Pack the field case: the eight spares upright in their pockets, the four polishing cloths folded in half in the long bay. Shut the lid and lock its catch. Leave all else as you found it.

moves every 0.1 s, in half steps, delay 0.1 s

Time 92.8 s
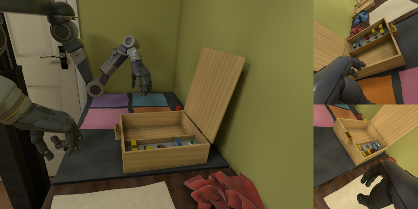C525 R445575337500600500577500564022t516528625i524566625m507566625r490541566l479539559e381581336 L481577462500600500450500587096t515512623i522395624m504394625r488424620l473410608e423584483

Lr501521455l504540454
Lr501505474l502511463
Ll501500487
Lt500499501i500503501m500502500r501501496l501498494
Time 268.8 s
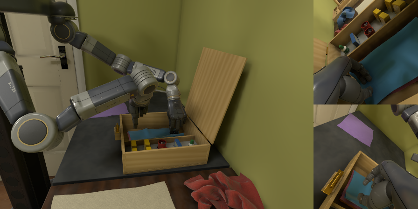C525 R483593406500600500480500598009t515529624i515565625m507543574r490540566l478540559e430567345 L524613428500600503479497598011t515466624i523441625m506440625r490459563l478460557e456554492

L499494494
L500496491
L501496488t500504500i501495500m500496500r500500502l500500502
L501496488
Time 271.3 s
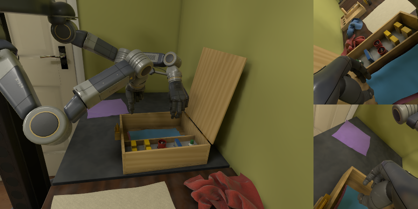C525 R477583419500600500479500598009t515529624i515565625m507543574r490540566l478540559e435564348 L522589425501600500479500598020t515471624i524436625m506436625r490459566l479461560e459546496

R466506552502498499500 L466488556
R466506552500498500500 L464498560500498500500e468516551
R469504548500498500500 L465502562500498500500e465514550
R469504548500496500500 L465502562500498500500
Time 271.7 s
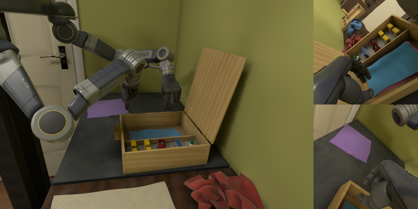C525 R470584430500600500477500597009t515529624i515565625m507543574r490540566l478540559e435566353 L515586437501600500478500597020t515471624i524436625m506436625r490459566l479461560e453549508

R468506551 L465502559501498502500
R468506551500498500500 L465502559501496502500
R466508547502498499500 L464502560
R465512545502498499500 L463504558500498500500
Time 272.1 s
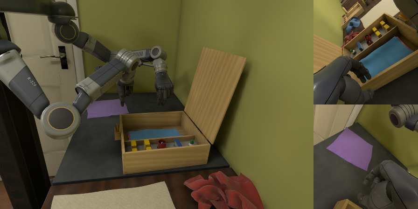C525 R464586441500600500475500597009t515529624i515565625m507543574r490540566l478540559e436567358 L508587451501600500475500597020t515471624i524436625m506436625r490459566l479461560e444553518

R463514542500498500500 L462508556500498500500e454514533
R461518538500496500500 L460514553501498502500e450516530
R460522537 L457520552501496502500e448520525
R460524535502498499500 L456522550
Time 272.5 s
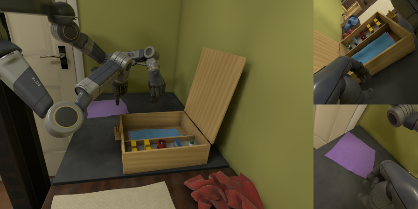C525 R456590451500600499473501596009t515529624i515565625m507543574r490540566l478540559e436568363 L500590463501600499473501596020t515471624i524436625m506436625r490459566l479461560e432558525

R460524532502498499500e493506513 L459520546502498499500
R467518527500498500500 L465518536500498500500
R476512519500498500500 L475512526500498500500
R487506509 L486506512
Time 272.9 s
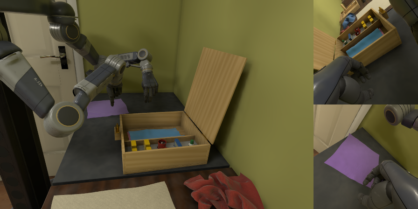C525 R448594458500600500471501596009t515529624i515565625m507543574r490540566l478540559e434570366 L492594473501600499471501596020t515471624i524436625m506436625r490459566l479461560e420562529

hold
hold
L499498498
hold
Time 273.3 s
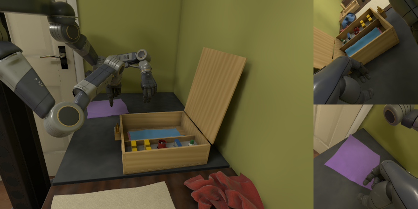C525 R448595459500600500471500596009t515529624i515565625m507543574r490540566l478540559e434571367 L491595474501600500471500596020t515471624i524436625m506436625r490459566l479461560e418563529

hold
B496500500
B484500500
B468500500
B455500500
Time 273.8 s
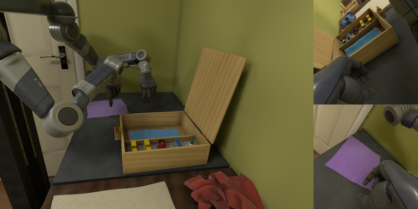C525 R446595459500600500471500596009t515529624i515565625m507543574r490540566l478540559e431571367 L489595474500600500471500596020t515471624i524436625m506436625r490459566l479461560e415563529

B449500500
B450500501
B459500501
B474500500
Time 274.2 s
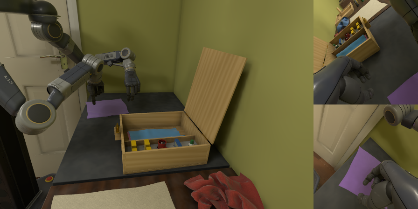C525 R423594461501600500471500596009t515529624i515565625m507543574r490540566l478540559e410571369 L466594476501600500471501596020t515471624i524436625m506436625r490459566l479461560e394563531

B491500500
hold
hold
hold
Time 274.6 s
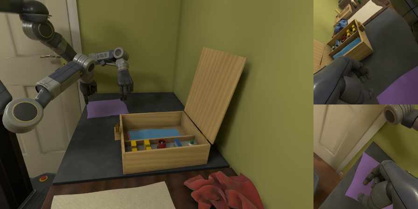C525 R417595462500600500471500596009t515529624i515565625m507543574r490540566l478540559e404570370 L460595477501600500471501596020t515471624i524436625m506436625r490459566l479461560e388563532

hold
hold
hold
hold
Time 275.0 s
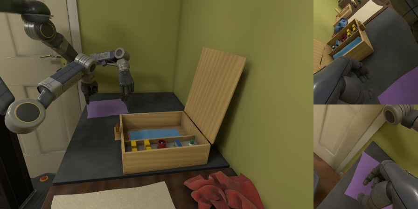C525 R417595462500600500471500596009t515529624i515565625m507543574r490540566l478540559e404571370 L460594477501600500471500596020t515471624i524436625m506436625r490459566l479461560e388563532

hold
hold
hold
Le501522477
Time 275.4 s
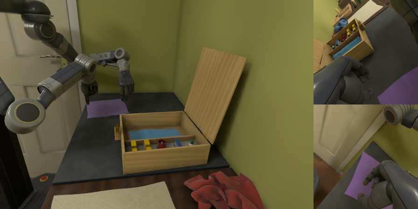C525 R418595461500600500471500596009t515529624i515565625m507543574r490540566l478540559e404571370 L461595477501600500471500596020t515471624i524436625m506436625r490459566l479461560e388563532

Le502542456
Le503544449
Le504538448
Le505534450
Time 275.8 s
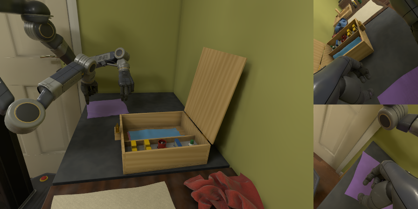C525 R417595461500600500471500596009t515529624i515565625m507543574r490540566l478540559e404571370 L461595477501600500471501596020t515471624i524436625m506436625r490459566l479461560e388570524

Le506528452
Le508524451
Le509522452
Le510518454
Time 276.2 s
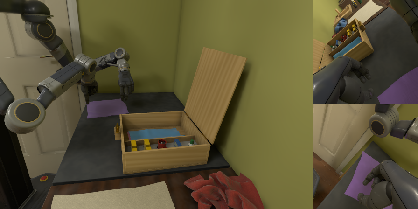C525 R417595462500600500471500596009t515529624i515565625m507543574r490540566l478540559e404570370 L461595477501600500471501596020t515471624i524436625m506436625r490459566l479461560e388577513

Le507512465
hold
hold
R497500499t500498500i500502500 L498498501t500501500i500499500m500498500
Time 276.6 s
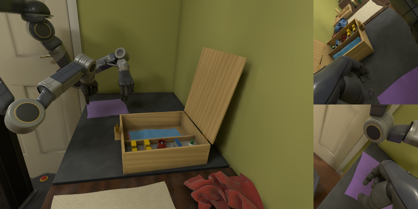C525 R417595461500600500471500596009t515529624i515565625m507543574r490540566l478540559e404570370 L460595477501600500471500596020t515471624i524436625m506436625r490459566l479461560e389580506

R495504507t500489500i500510500 L495502507t500510500i500490500m500490500
R493508517500498500500t500481500i500518500 L493508517500498500500t500518500i500482500m500482500
R491512530t500481500i499519500 L488512529t500521500i500479500m500479500
R489516540500498500500 L486516539500498500500
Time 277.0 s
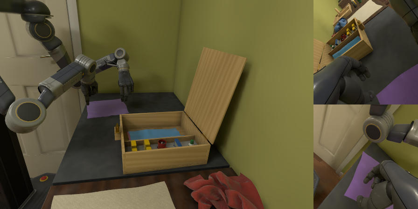C525 R417596463500600500470500596023t515520624i515574625m507543574r490540566l478540559e404570371 L460596479501600500470500596037t515479624i524427625m506427625r490459566l479461560e388580506

R488518542502496499500 L486518541500496500500
R488518542 L486518541
R487518540502498499500 L486518541500498500500
R489518540502498499500 L486516541500496500500
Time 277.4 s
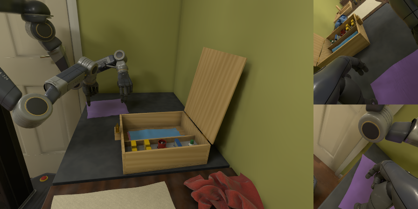C525 R415600473500600500468500595041t515508624i515586625m507543574r490540566l478540559e405569378 L457600488501600499468501595065t515493624i524413625m506413625r490459566l479461560e384582506

R489518540500496500500 L484516542
R488518542501496502500 L484518542501498502500
R487520540503496501500 L485522540501496502500
R489524535 L487524536
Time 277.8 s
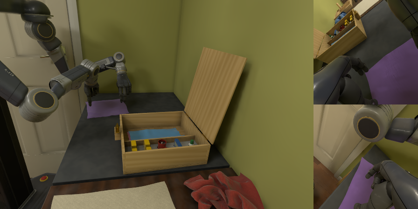C525 R413604482499600500466500594042t515508624i515586625m507543574r490540566l478540559e406568385 L454604498500600499466501594066t515493624i524413625m506413625r490459566l479461560e381582507

R492532524 L491530525502498499500
R494538514 L493538517
R495534507 L495534507
R498524501 L497524499
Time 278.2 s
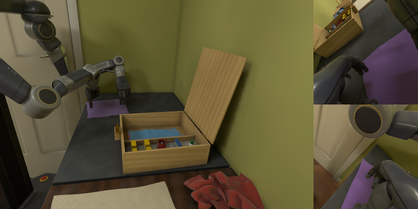C525 R411611488499600501465499594042t515508624i515586625m507543574r490540566l478540559e405568390 L452611504500600500464500593066t515493624i524413625m506413625r490459566l479461560e379583506

R499512498 L499512498
hold
hold
hold
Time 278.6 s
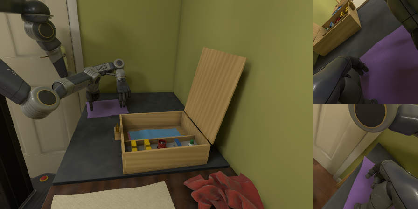C525 R411615489499600501465499594042t515508624i515586625m507543574r490540566l478540559e404569391 L452615504500600500465500593066t515493624i524413625m506413625r490459566l479461560e378584505

R497502499 L499500498
R497504499 L499502498
R496506497 L496506497
R498508496 L496508497
R499508498 L497508499
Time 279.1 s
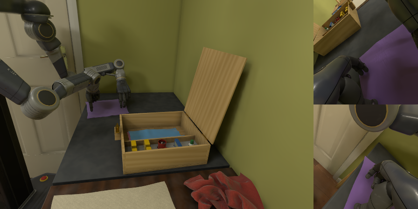C525 R411616489499600501465499594042t515508624i515586625m507543574r490540566l478540559e404569391 L452616504500600500465500594066t515493624i524413625m506413625r490459566l479461560e378584505

L499504498
R499504498 L499502498
hold
Lm500500501
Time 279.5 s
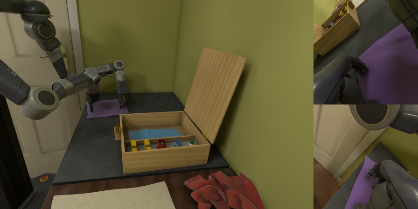C525 R411617489500600501465499594042t515507624i515586625m507543574r490540566l478540559e403569391 L452617504500600500465500594066t515494624i524413625m506413625r490459566l479461560e378584505

hold
Rt500506500i500495500 Lt500494500i500505500m500504501
Rt500507500i500494500 Li500506500m500505500
Li500506500
Ri501495500 Lt500495500i500505500m500505500
Ri501495500 Li500505500m500505500
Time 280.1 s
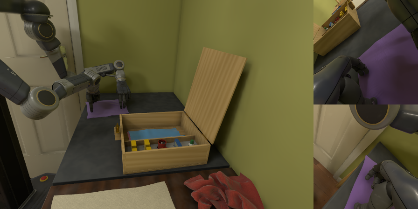C525 R411617489500600500465499594038t515508624i515581625m507543574r490540566l478540559e403569391 L452617504501600500465501594059t515490624i524418625m506414625r490459566l479461560e378584505

Rt500501500i500495500 Li500505500
Ri500495500 Lt500495500i500505500m500500501
Li500505500
Ri500495500 Li500505500
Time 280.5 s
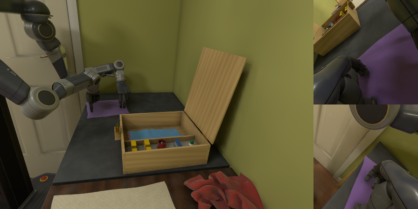C525 R411617489500600500465499594037t515508624i515577625m507543574r490540566l478540559e403569391 L452617504501600500465501594053t515488624i524424625m506415625r490459566l479461560e378584505

Lt500496500i500504500
Ri500495500 Lt500496500i500504500
Ri500495500 Lt500496500i500504500
Ri500495500 Lt500496500i500504500
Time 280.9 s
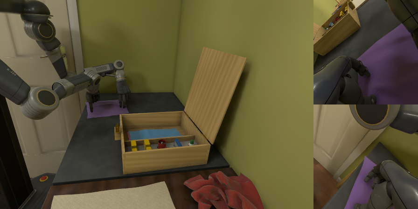C525 R411617489500600501465499594036t515507624i515574625m507543574r490540566l478540559e403569391 L452617504501600499465501594047t515484624i524430625m506415626r490459566l479461560e378584505

Ri500494500 Lt500496500i500504500
Ri500493500 Lt500495500i500504500m500501500
Ri501493499 Li500504500
Ri501491499 Lt500495500i500504500
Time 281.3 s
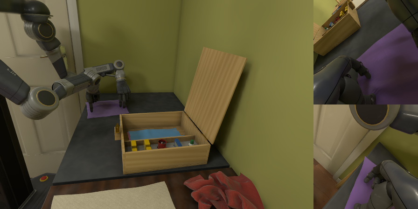C525 R411617489499600501465499594035t515507624i514573626m507543574r490540566l478540559e403569391 L452617504501600500465501594043t515482625i524435625m506414626r490459566l479461560e378584505

Ri501491499 Lt500495500i500504500m500501500
Lt500494500i500504500
Ri500495500 Lt500493499i500505500
Ri501494500 Lt500498499i500505500m500501500
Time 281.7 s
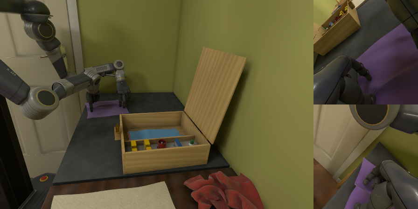C525 R411617489499600501465499594031t515508624i515566626m507543574r490540566l478540559e403569391 L452617504500600500464500593040t515481625i524439625m507414626r490459566l479461560e378584505

Li500505500
Ri501492499 Li500505500
Ri501491499 Li500505500
Li500506500m500499500
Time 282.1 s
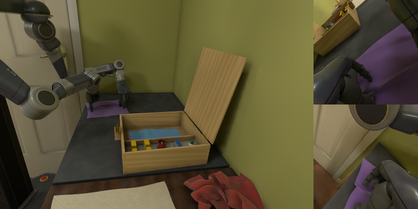C525 R411617489499600502465498594029t515509624i516564626m507543574r490540566l478540559e403569391 L452617504501600500465500594035t515479624i524444626m507415625r490459566l479461560e378584505

Ri501491499 Lt500499500i499503499m500501500
Ri501491499 L496504500t501489498i498506497m500506499r500500499l500500499
Ri501490499 Lt501479495i497510495m499512498r500500497l500500497
Ri502489498 Lt502474493i498510495m499516498l501500497
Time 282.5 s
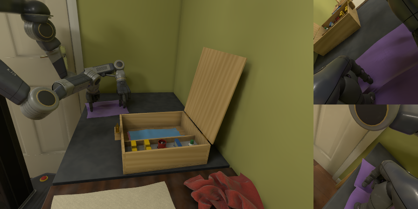C525 R411617489499600502465498594027t515509624i516560627m507543574r490540566l478540559e403569391 L452617504501600500465501593030t515478624i523451625m507415625r490459566l479461560e378584505

Ri502489497 Lt502480494i498507496m499514498r500500497
Rt500508500i501492498 Lt502480494i498509496m500510498r500500497l501499497
Rt500514499i501491496m500500498r500501498l501500498 Lt502480493i497510495m500506498
Rt501519498i502487494m500500497r500500497 Lt502479493m500504499r500500497
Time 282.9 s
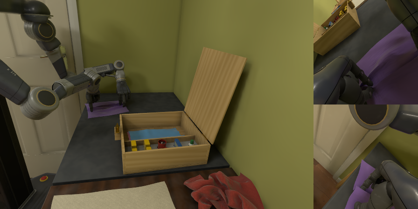C525 R411617489499600501465499594020t515510624i517548625m507543574r490540566l478540559e403569391 L452617504500600500464500593009t515467622i522455624m506431623r490459562l480461556e378584505

R497504499t501522498i503487494m500500497l501500497 Lt502479493m500503500r500500497l500500498
Rt501517498m500500497r500500497 Li498513494l500500498
Rm500500497r500500497l500500498 Lm500503500r499499497l500500498
Rt501515497i501495497m500500497r500500497l500500498 Lt503480492m500504499l500499498
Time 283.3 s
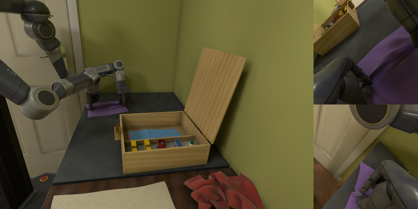C525 R411617488500600500465499594003t516522624i519537620m507543571r490540563l479540556e403569391 L452617504500600500464500593006t514464622i521452625m506435622r491460559l479460553e378584505

Rm500500497r500500497l500500498 Lt503480492i495512494m500504499
Rt501516497m500500497r500500497l500501498 Lr500499499l500499499
Rm500500497l500501498 Lr500498499l500499499
Ri501494497m500500497r500501498l500501498 Li494510495m500504499
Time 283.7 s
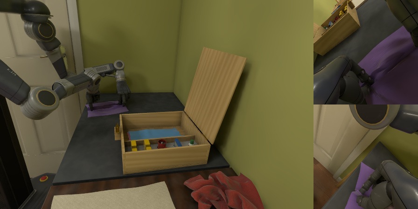C525 R411617488500600500465499594002t516523624i519538620m507543567r491540559l479540554e403569391 L452617504500600500465500593000t513459622i526454624m506436622r490459557l479459552e378584505

Rl500501498 Lt505483493
Rm500501498
Rt501516497r499501499l500501499
R496500500m500501499 L497496499t505483493
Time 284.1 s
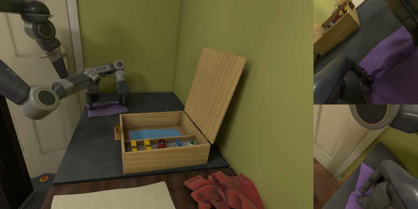C525 R411617489500600500465499594002t516524624i519538621m507544564r491541557l478541551e403569391 L452617504500600500464500593000t513458621i526453624m506436623r490457556l478458551e378584505

R496494500m500501499r499501499 L499492498
R497488499r500501499 L500486500
R499480498t501515496r500502499e511490499 L499478498m500505499
R498476496 L499476498
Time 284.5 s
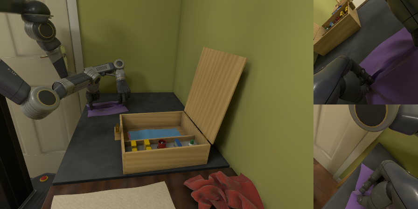C525 R411615489499600501465499594001t515525624i519539621m507545563r490542556l478542551e404569391 L452615504500600500464500593000t512456621i526453624m506436623r490457556l478458551e378584505

R496478497499498498500 L499478498
R497480499 L499478498
R497480499 L500478500
R497482499 L500482500
